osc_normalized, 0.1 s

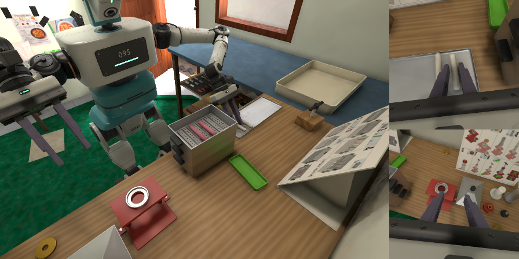R 449 -316 271, 66 7 -74, 10 -99 0, 52. L 508 272 21, 63 -3 -78, -6 -100 0, 25. Base. Camera 858 -307 600, -54 49 -68, 69 72 -3

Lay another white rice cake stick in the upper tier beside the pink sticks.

[0.000, 0.000, 0.000, 0.000, 0.000, 0.000, 0.19, 0.000, 0.000, 0.000, 0.000, 0.000, 0.000, 0.71, 0.000, 0.000, 0.000]
